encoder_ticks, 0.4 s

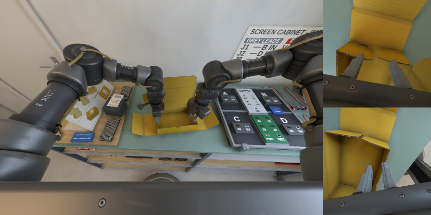R joints 101 27 -114 117 -66 -1 54, 456 -179 132, 2 5 -100, -82 -57 -4, 22. L joints 93 2 -112 91 -68 3 95, 494 29 88, 1 0 -100, 99 11 1, 58. Torso joints 821. Base. Head 0 52. Camera 122 -1 650, 62 0 -79, 0 -100 0
3200,2355,746,3384,1302,2040,2661,22,3111,2070,775,3078,1272,2082,3126,58,821,0,0,2048,2047,2640

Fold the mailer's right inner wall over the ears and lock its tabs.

3217,2499,685,3293,1353,2092,2082,10,3103,2068,769,3063,1277,2086,3113,60,818,0,0,2048,2047,2639
